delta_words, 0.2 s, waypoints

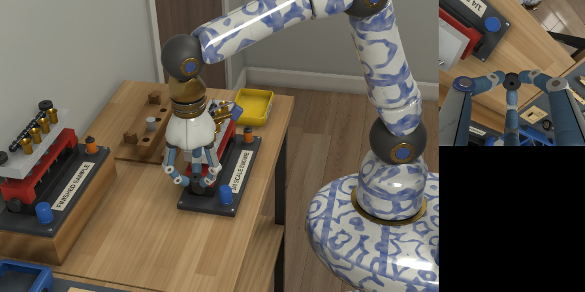R -81 731 894, 0 100 1, -11 1 -99, 23, tips 0 -20 146, 17 10 146, -17 10 146. Base. Camera 872, -3 60 80, 100 5 0

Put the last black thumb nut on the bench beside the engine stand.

R right 1 down 51 near 13 cw 19 close 15t500507497i491495496m507496496 B500500500
